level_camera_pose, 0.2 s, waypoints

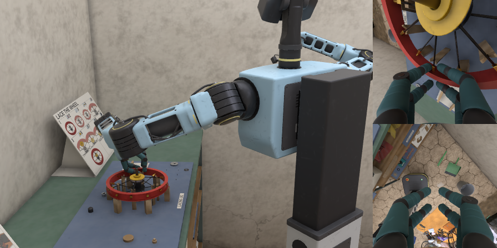R 401 350 1558, 0 100 0, 80 0 59, 13, tips 19 -14 131, 19 15 131, -19 15 131, -19 -14 131. L -185 594 1358, 46 86 22, -87 49 -8, 8, tips 19 11 131, 19 -13 132, -19 -10 130, -19 10 130. Base. Camera 683, -1 30 95, 100 2 0
R600588639500600500580500559013t500500500i500500500m500500500r500500500 L454649590546586522413549492008t500500500i500500500m500500500r500500500 B500500500

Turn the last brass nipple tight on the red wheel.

Rt500501500m500499500 L455647589517596522402517503012t500502500i500498499m500497500r500503500
